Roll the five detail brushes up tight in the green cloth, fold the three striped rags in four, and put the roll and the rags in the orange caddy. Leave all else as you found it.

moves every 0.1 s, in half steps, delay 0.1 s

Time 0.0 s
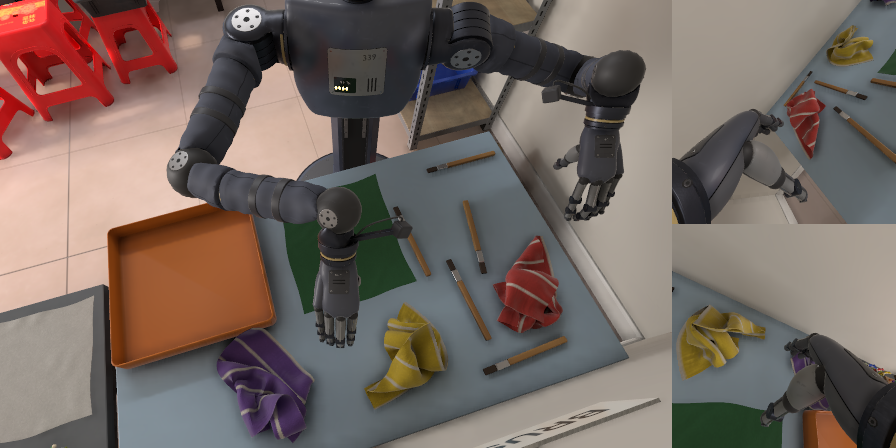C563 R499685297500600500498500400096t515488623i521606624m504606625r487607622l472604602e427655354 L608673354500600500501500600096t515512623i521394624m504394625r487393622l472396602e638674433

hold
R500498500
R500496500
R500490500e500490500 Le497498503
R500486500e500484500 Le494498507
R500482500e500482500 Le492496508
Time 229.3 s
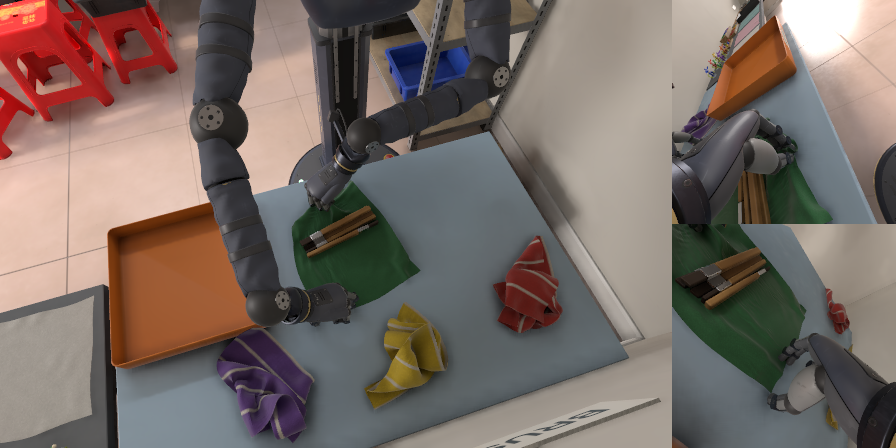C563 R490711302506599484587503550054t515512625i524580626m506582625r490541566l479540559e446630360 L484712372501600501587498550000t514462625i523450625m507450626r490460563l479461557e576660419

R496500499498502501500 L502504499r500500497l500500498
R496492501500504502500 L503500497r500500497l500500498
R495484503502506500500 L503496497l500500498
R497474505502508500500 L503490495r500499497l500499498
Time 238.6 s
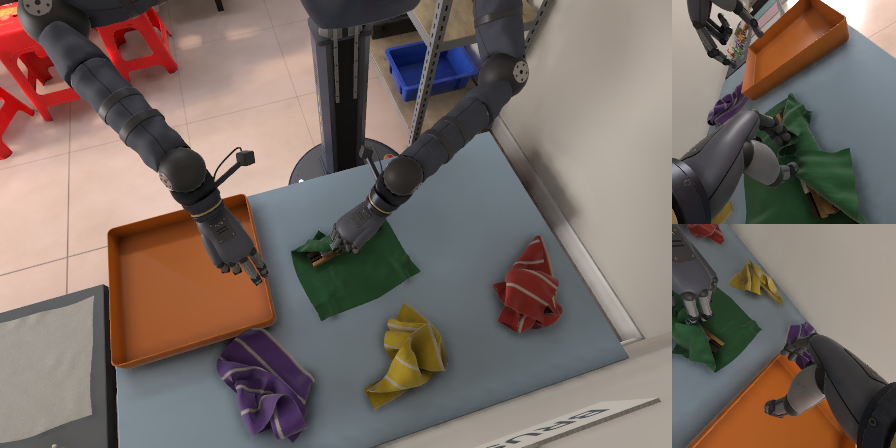C563 R450683322499600500558501419075t515501625i524592626m506591625r490541566l479540559e383602392 L501707343500600499586500551035t515478624i523428625m506428625r490460566l478461560e579650409

R501500502500498500500t500507500i500493500m500492500 L502500500500500500500
R503500503500494500500t500511500i500489500m500488500 L500500500
R506502508500490500500i500490500m500488500 L500498500
R510502510500484500500t500510500i500489500m500489500 L500494500
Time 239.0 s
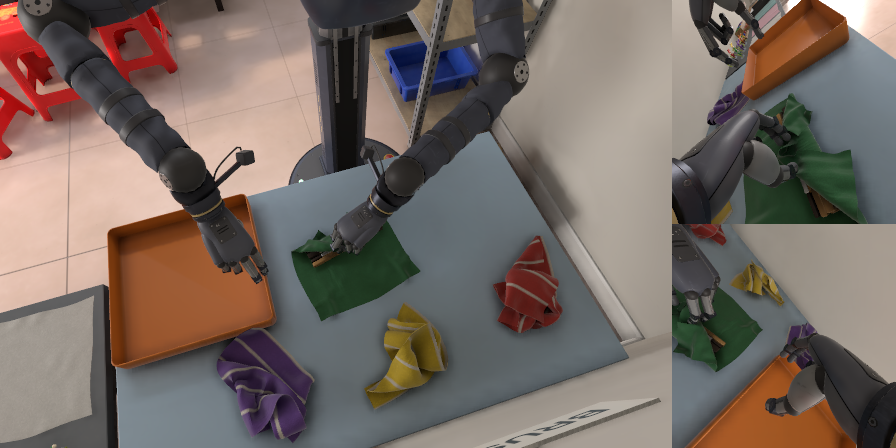C563 R450683322499600500560501420064t515507625i524586626m506585625r490541566l479540559e383602392 L501707343500600500586500551035t515478624i523428625m506428625r490460566l478461560e579650409

R513504513500476500500t500509500i500496500m500495500 L502488500t500508500i500493500m500493500
R517504516500470498500t500502500i500495500m500496500 L503482503
R520506521500466498500t500502500i500497500e504496493 L504476507
R522506521500464500500e507494487 L506470508
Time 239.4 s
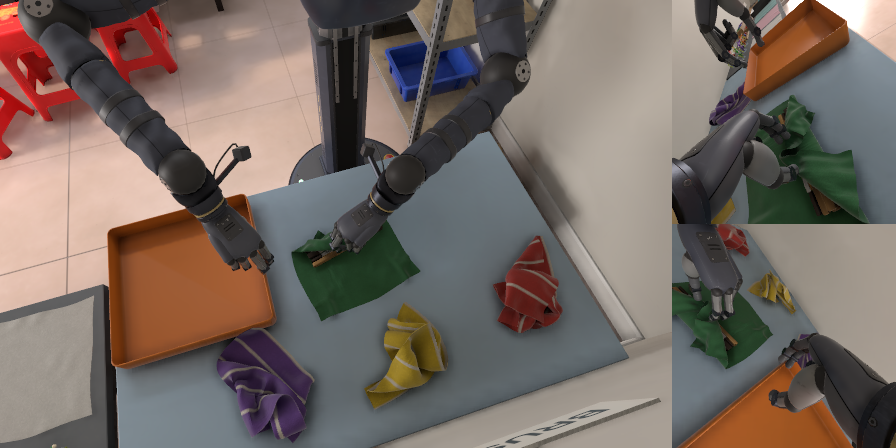C563 R453684325499600500572501431044t515517625i524577626m506575625r490541566l479540559e383602392 L502704343500600500586500551045t515483624i523423625m506423625r490460566l478461560e580650409

R522506521500464500500t501507499i500495499m500496499r500500499l500500499e507500489 L511468513m500499500
R521506523500462500500t500502500i500498500m500499500r500499500l500499501 L518470521
R521506523500462500500t500501500i500501500m500501500 L524476528
R522506521500464500500i500502500r500500501 L529482535
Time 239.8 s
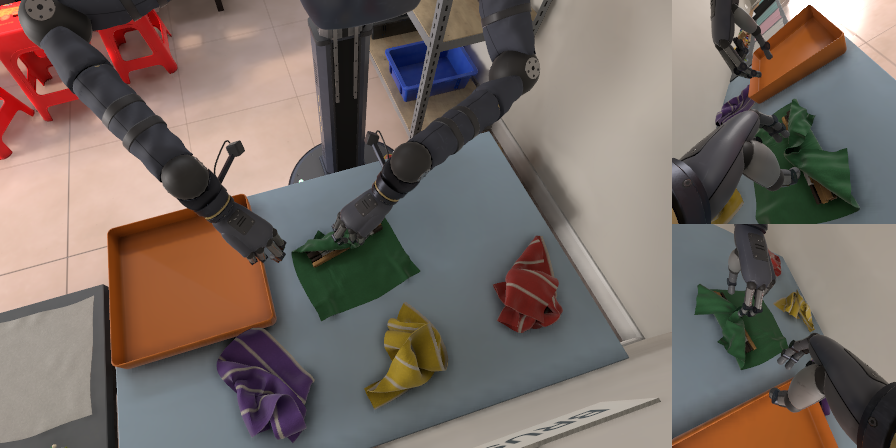C563 R457685330500600500588501453037t515520624i524572625m506572625r490540565l479539559e385602389 L504698346500600500586500551050t515486624i523421625m506421625r490460566l478461560e585649409

R522508521500464498500 L535486543e548496523
R521508523500462498500 L540490548
R522508521500462500500 L542492549
R524512522500462500500 L542492549
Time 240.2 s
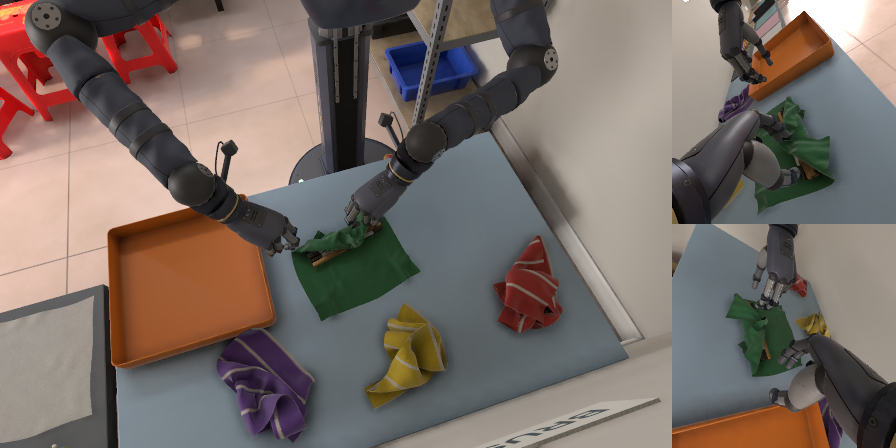C563 R462687335500600500598500479040t515519625i524574625m506575625r490540566l479539560e387604386 L511694354500600499586501551050t515486624i523421625m506421625r490460566l478461560e595649415

R526514520500464500500 L537492543
R528516521500464500500 L531494536
R530518521500464500500 L523496526
R530520521500464500500 L516498518
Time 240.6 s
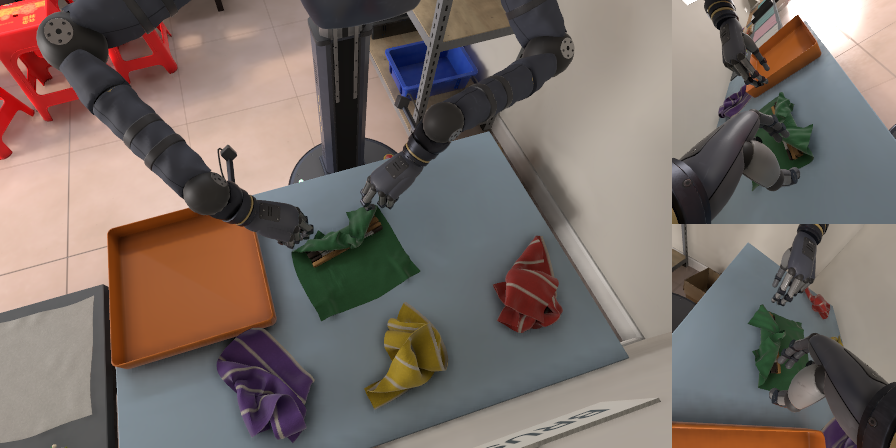C563 R468690339500600500600500507040t515519625i524574625m506575625r490540566l479539560e391607382 L520693364500600499586501551050t515486624i523421625m506421625r490460566l478461560e605649423

R530520519500464500500 L510498510
R530518519500462500500
R530522521500466500500e533516473
R528526521500470500500e533514475
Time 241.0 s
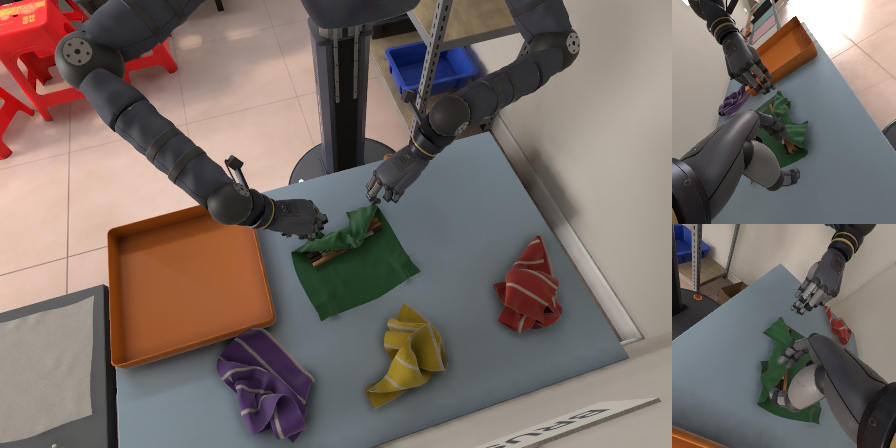C563 R474694344500600500594500534040t515519625i524574625m506575625r490540566l479539560e398612376 L522692366500600500586500551050t515486624i523421625m506421625r490460566l478461560e607648425

R527526516500476500500e532514477
R523528516500482500500
R518526510500488500500
R512522509
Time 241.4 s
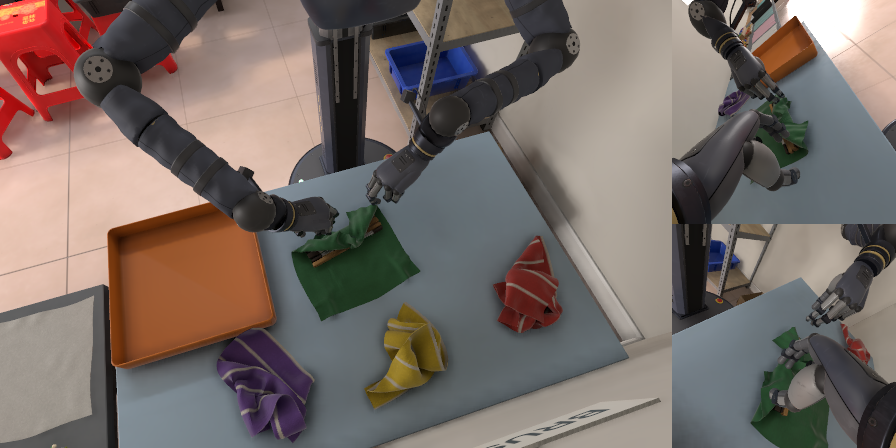C563 R480700347500600500586500551040t515519625i524574625m506575625r490540566l479539560e404615371 L522692366500600500586500551050t515486624i523421625m506421625r490460566l478461560e607648425

R507516506
R503508503
hold
R502500500
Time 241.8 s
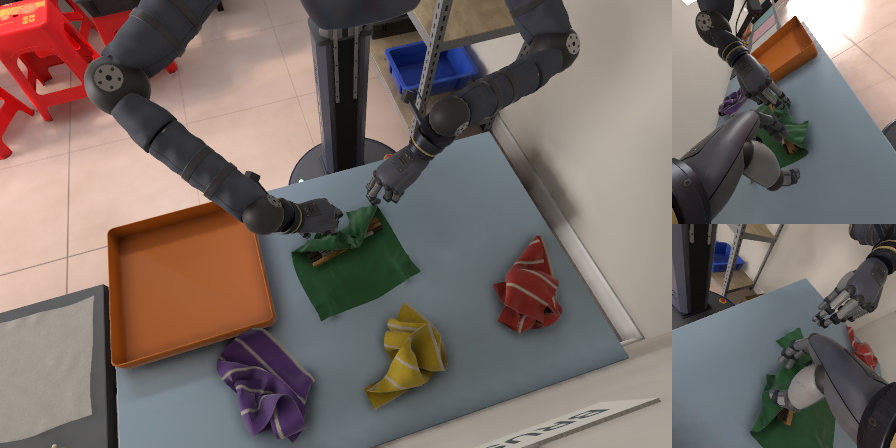C563 R482703349500600500585500553040t515519625i524574625m506575625r490540566l479539560e406617370 L522692366500600500586500551050t515486624i523421625m506421625r490460566l478461560e607648425

hold
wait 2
R500502500
R498506501
R498510501
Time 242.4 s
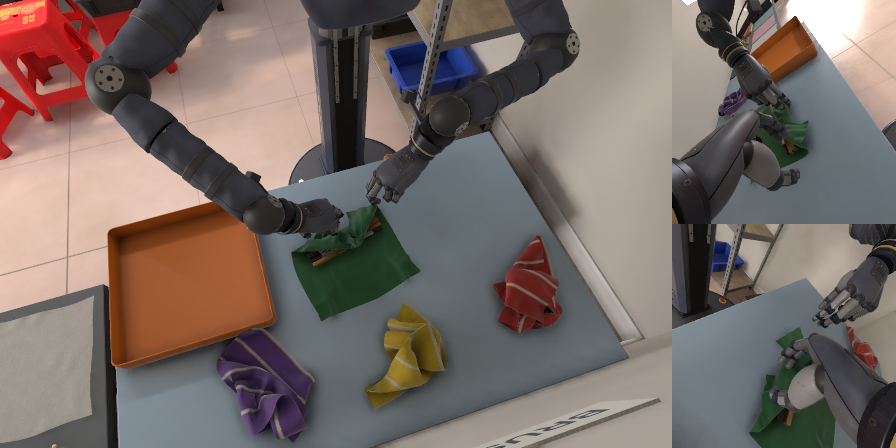C563 R482704349500600500585500553040t515519625i524574625m506575625r490540566l479539560e407617370 L522692366500600500586500551050t515486624i523421625m506421625r490460566l478461560e607648425

R496514501500498502500
R496518501
R496522501
R496520501
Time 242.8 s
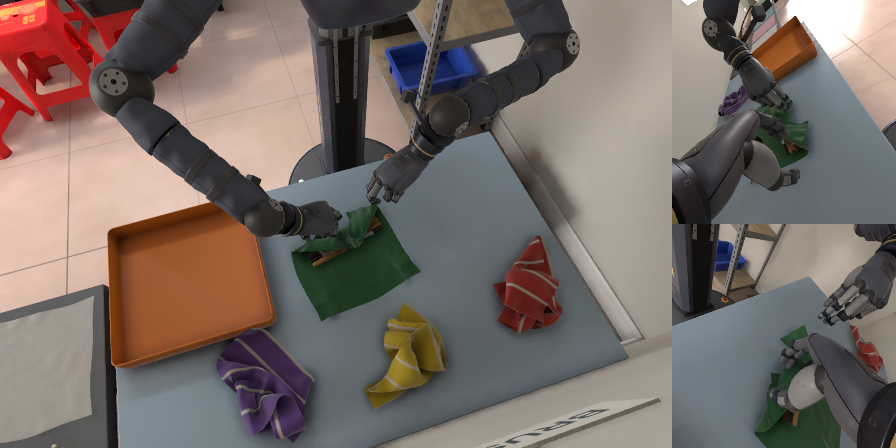C563 R481707349499600500584500554040t515519625i524574625m506575625r490540566l479539560e407619370 L522692366500600500586500551050t515486624i523421625m506421625r490460566l478461560e607648425

R495516503
R498512501
R500508500
R500502500
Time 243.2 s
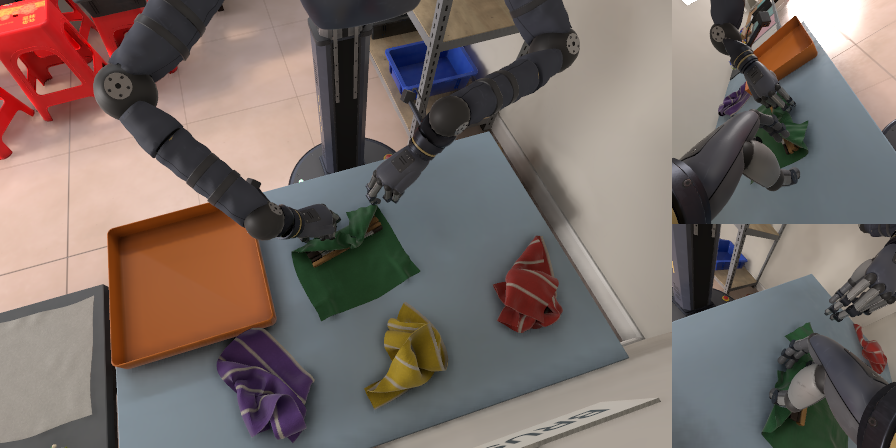C563 R481711349499600500584500554040t515519625i524574625m506575625r490540566l479539560e408621371 L522692366500600500586500551050t515486624i523421625m506421625r490460566l478461560e607648425

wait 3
R500500500
R500502500
R500504500
hold
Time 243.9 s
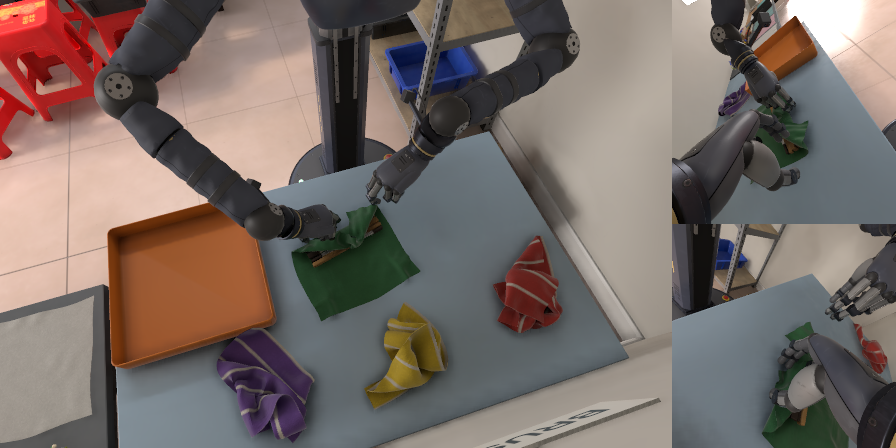C563 R480711349499600500584500554040t515519625i524574625m506575625r490540566l479539560e408621371 L522692366500600500586500551050t515486624i523421625m506421625r490460566l478461560e607648425

R500502500t500506500i500495500m500495500
R500504500
Rt500506500
R500502502t500505500i500495500m500495500
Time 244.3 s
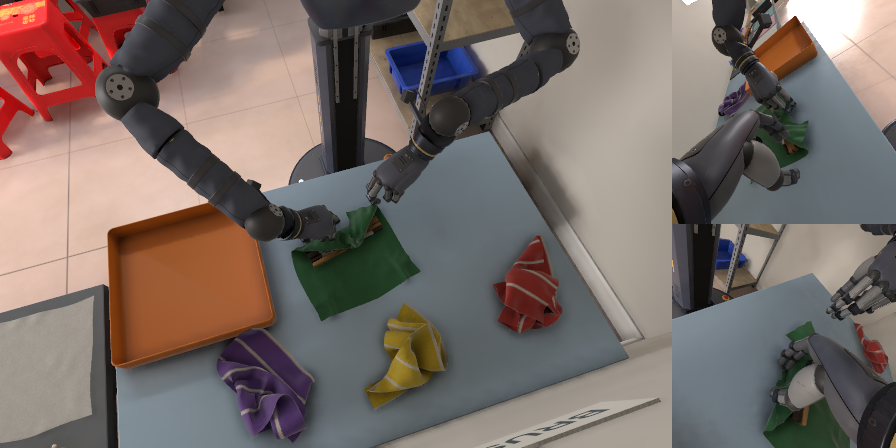C563 R480712349499600500584500554033t515523625i524571625m506571625r490540566l479539560e408621371 L522692366500600500586500551050t515486624i523421625m506421625r490460566l478461560e607648425

R500504502t500505500i500495500m500495500
R500504500t500505500i500495500
Rt500506500i500495500m500495500
Rt500506499i500495500m500495500
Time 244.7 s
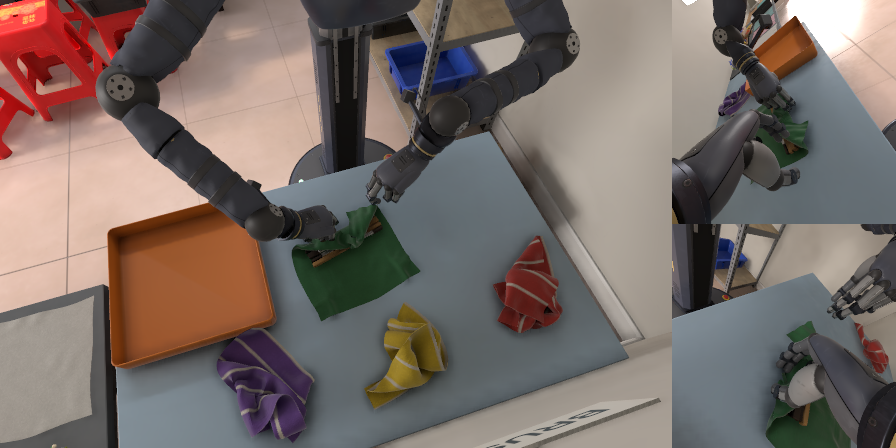C563 R480712349499600500584501554023t515527625i524565625m506566625r490540566l479539560e408621371 L522692366500600500586500551050t515486624i523421625m506421625r490460566l478461560e607648425

Rt500507499i500495500m500495500
Rt500507499i500495500m500495500
Rt500505500i500495500m500495500
R500504502t500504500i500495500m500495500
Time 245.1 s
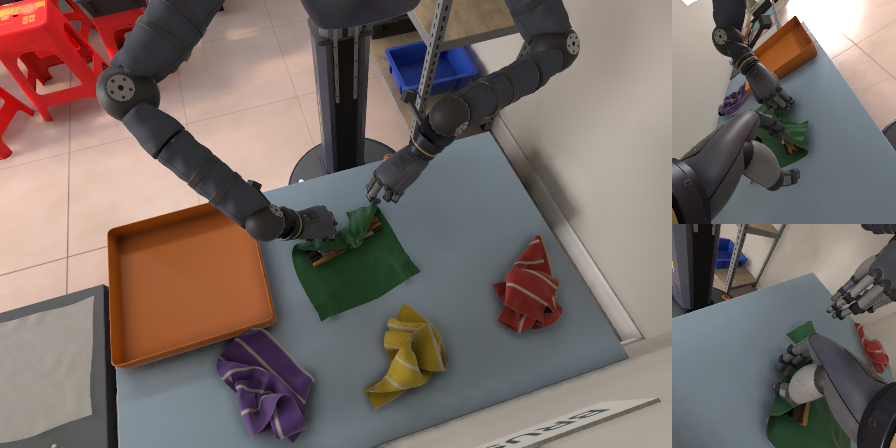C563 R481712349499600500584501554012t515533624i524559625m506560625r490540566l479539560e408621371 L522692366500600500586500551050t515486624i523421625m506421625r490460566l478461560e607648425

Rt500504500i500494500m500495500
R498506500t500505500i500494500m500495500
Rt500505500i500494500m500495500
Rt500505500i500494499m500495500
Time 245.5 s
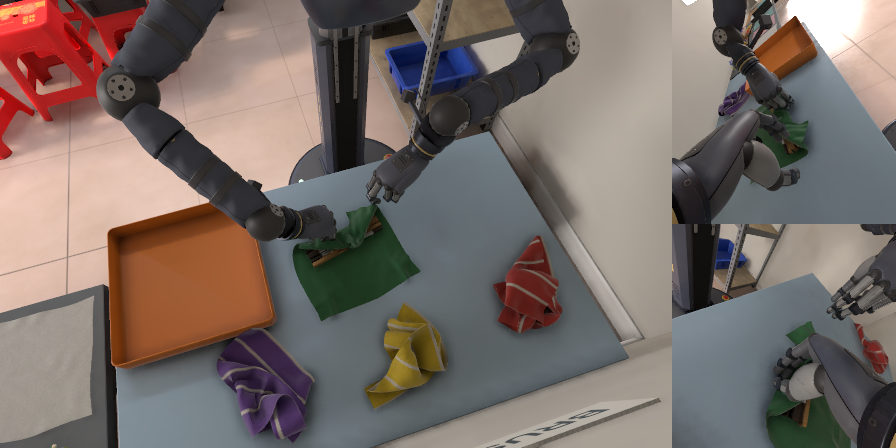C563 R481712349500600500584500554001t515538624i524553626m506554625r490540566l479539560e408622371 L522692366500600500586500551050t515486624i523421625m506421625r490460566l478461560e607648425

R496504499t500505500i500494498m500495500
Rt500506500m500495500
hold
Rt500505499i498499500m500498499
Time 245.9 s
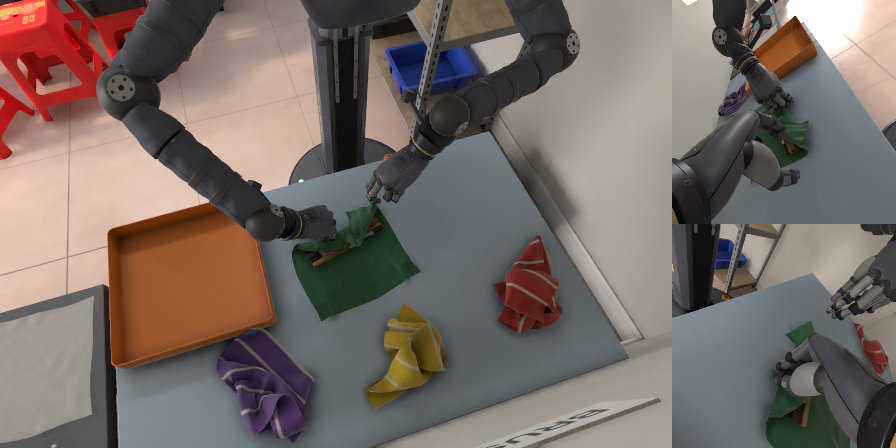C563 R481712349500600500584500554000t515541625i525549625m506549626r490540566l479539560e408622371 L522692366500600500586500551050t515486624i523421625m506421625r490460566l478461560e607648425

Rt500509496i497495498m500496497r500500498l500501498
Rt501517494i496491497m499492496r500500497l501500497
Rt501519493i497490496m499491495l501500497
R500502502t501518494m499492496r500500497l501501497
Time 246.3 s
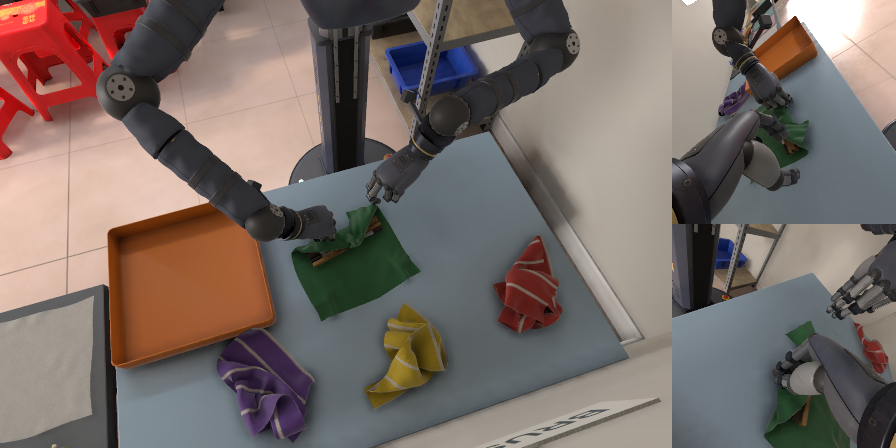C563 R481712349499600500584500554000t515542625i524549625m506547625r490540565l479539558e408622371 L522692366500600500586500551050t515486624i523421625m506421625r490460566l478461560e607648425

Rr500500497l501501497
R500504502
Rr500500497l500500498
Rl500500498
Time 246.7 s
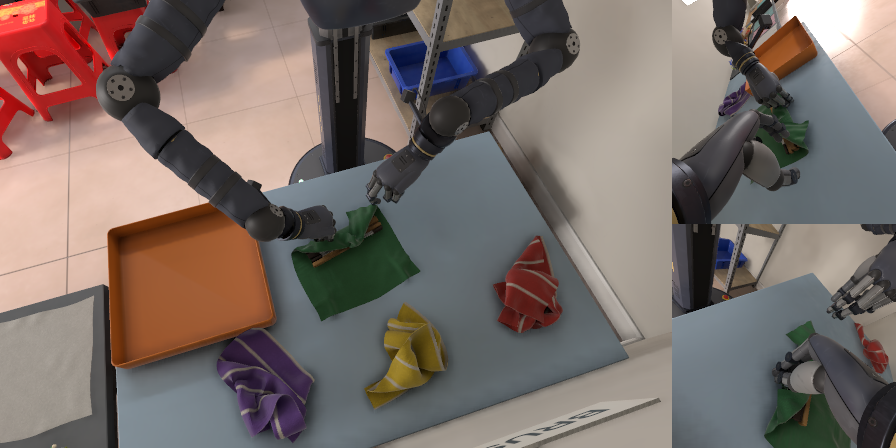C563 R481712349499600500584500554000t516544625i525549625m506547625r490540561l479540554e408622371 L522692366500600500586500551050t515486624i523421625m506421625r490460566l478461560e607648425

Rr500501497l500500498
Rr500501497l500501498
hold
Rr500501498l500501499
Rl500501499
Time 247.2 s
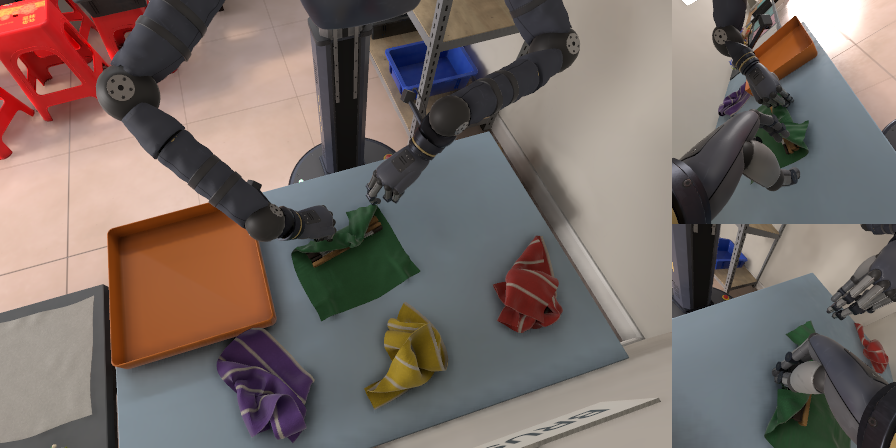C563 R481712349499600500584500554000t516544625i525549625m506547625r490541557l478541552e408622371 L522692366500600500586500551050t515486624i523421625m506421625r490460566l478461560e607648425

R500506502r500501499
Rr499502499
R500504502
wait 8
R500502500
R498498500
R498490500
R496484499
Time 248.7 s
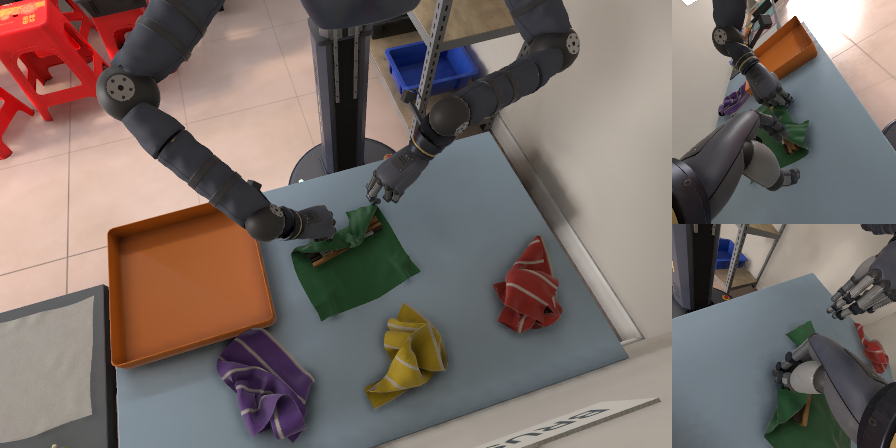C563 R480712349499600500584500554000t516544625i525549625m506547625r490543556l478542551e408622371 L522692366500600500586500551050t515486624i523421625m506421625r490460566l478461560e607648425

R496480499
R495478497
R495476497
R497478497499500498500
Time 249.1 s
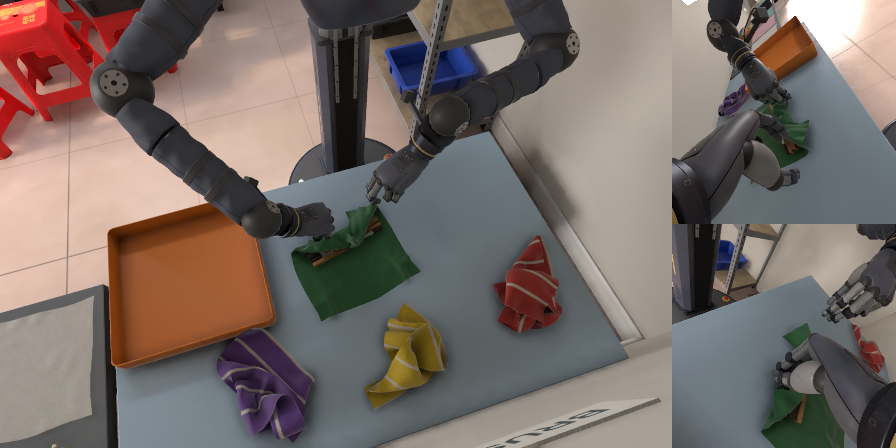C563 R479708349499600500584500554000t516544625i525549625m506547625r490543556l478542551e406619371 L522692366500600500586500551050t515486624i523421625m506421625r490460566l478461560e607648425

R498484500
R498490500
R498494500
Rt499499499i499501500m500504500r500499503l501499502
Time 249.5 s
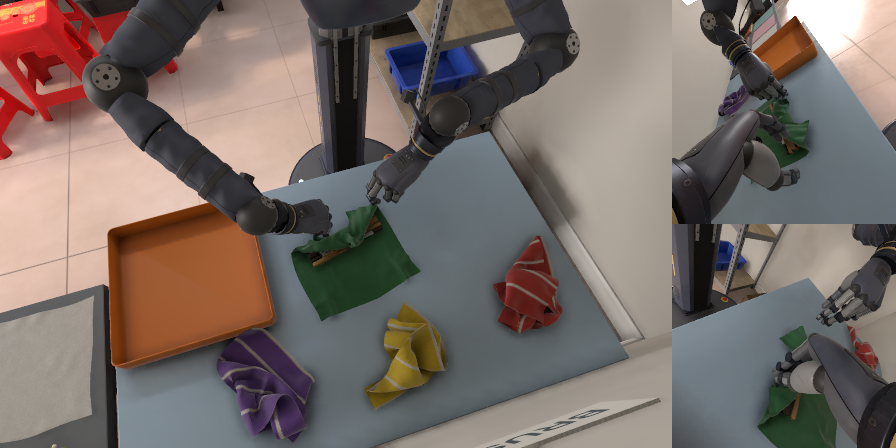C563 R479704348500600499584500554000t516544625i525549625m506547625r490543556l478542551e404618372 L522692366500600500586500551050t515486624i523421625m506421625r490460566l478461560e607648425

Rr500498506l501498505
Rm500503500r500498507l501498506
Rt499503499i499498499m500500499r500499506l500499505
Rt500505499m500499499r500499502l500500502
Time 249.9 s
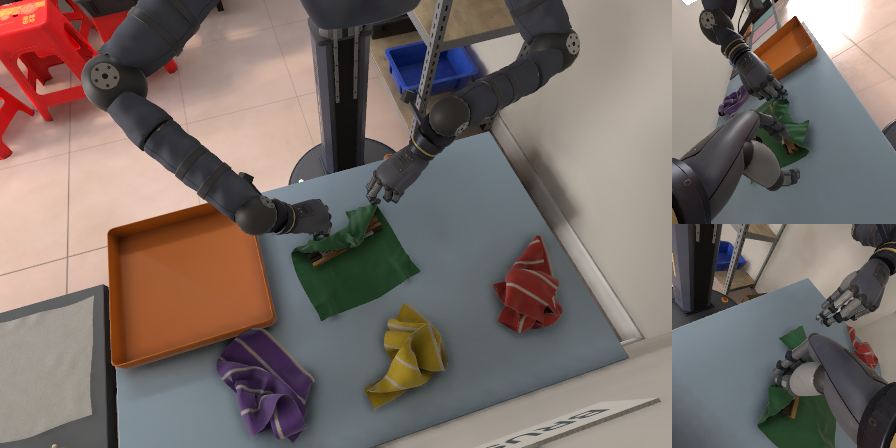C563 R479704348500600499584500554000t516542625i524551626m506550625r490541561l479540555e404618372 L522692366500600500586500551050t515486624i523421625m506421625r490460566l478461560e607648425

hold
Rr500500499l501500499
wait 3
Rt500503498m500499500
hold
hold
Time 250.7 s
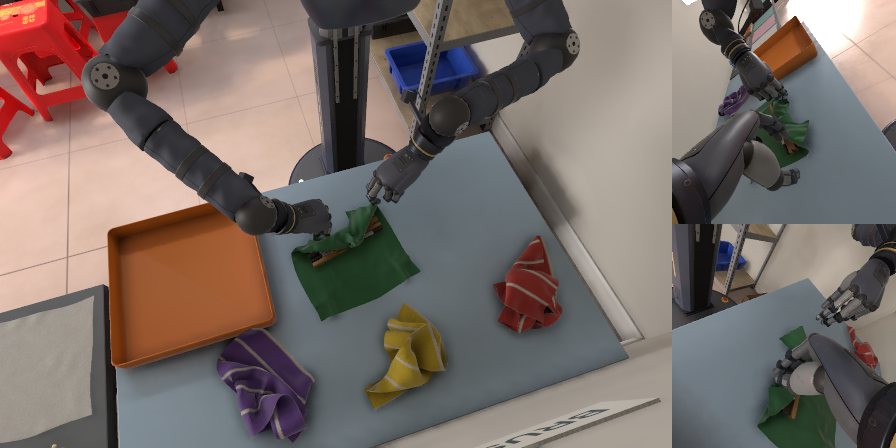C563 R479704348500600499584500554000t516544625i524552626m506550625r490541563l479540557e404618372 L522692366500600500586500551050t515486624i523421625m506421625r490460566l478461560e607648425

Ri499497499r500500499
Rt500504499l500500499
R500500500502502500500r500500498 L498502501
R500500498 L495504503499500498500
R499500498501500502500r500501499l500501499 L491508504496500493500
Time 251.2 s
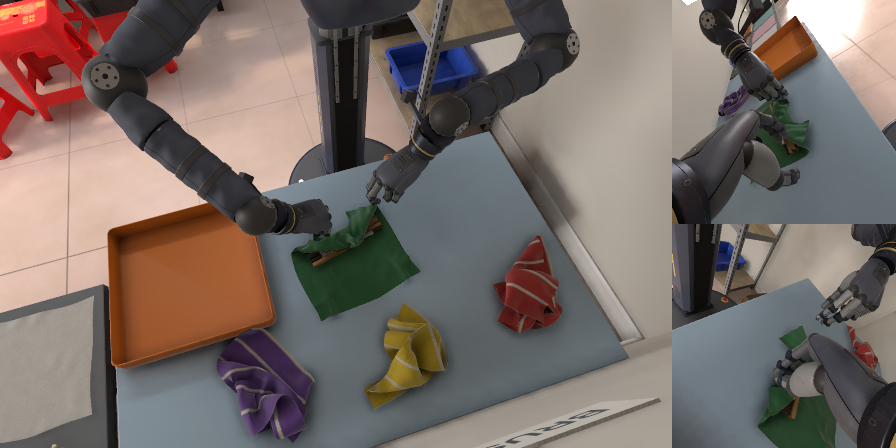C563 R479704348500600500584500554000t516543624i524551626m506550625r490541562l479540556e404618372 L522692366500600500586500551050t515486624i523421625m506421625r490460566l478461560e607649425

R499500498503500503500 L485510505491500488500
R497500495505502503500 L478514507487500485500
R497500493507504504500i499498499l501500500 L473518508486498482500
R497502495509504506500 L469522509484498480500
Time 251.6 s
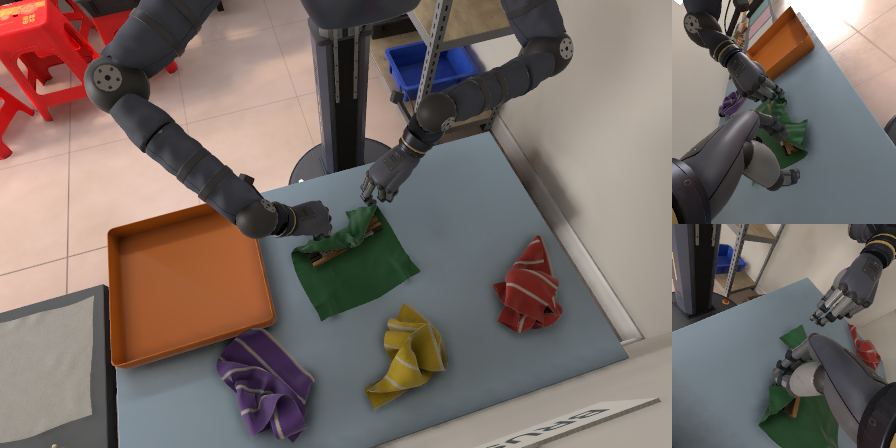C563 R478704348499600503585500553000t516543624i524551626m506550625r490541561l478540555e405618371 L519695367508599494586496551050t515486624i523421625m506421625r490460566l478461560e604650424

R497502495509502506500 L469524509483498478500
R497504495507502506500 L471524510482498479500
R497506493507502504500 L474524506484498482500
R499510496505502503500 L477526501489500487500
